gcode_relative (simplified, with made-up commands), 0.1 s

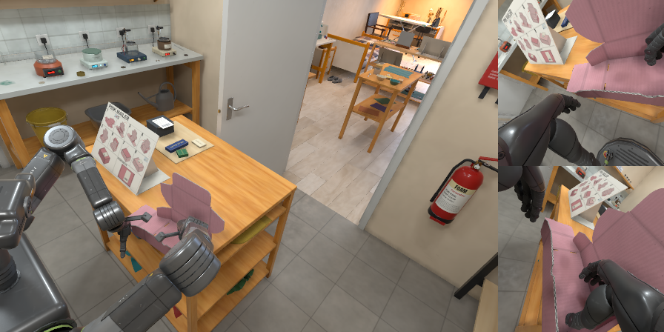R 498 -3 908, 0 3 -100, 45 89 3, 69, tips 15 5 125, 21 89 125, 4 89 125, -13 89 122, -28 91 108. L 335 122 927, -15 -14 -98, -56 -81 20, 96, tips 15 12 123, 21 -105 124, 4 -106 125, -13 -107 122, -28 -104 102. Base. Camera 98 -566 1807, 63 49 -60, 67 -73 11

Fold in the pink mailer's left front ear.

T1 G91 G1 X0.3 Y-0.6 Z-1.1 A0.0 B0.0 C0.0 S69.3
T2 G91 G1 X-0.9 Y0.2 Z-1.5
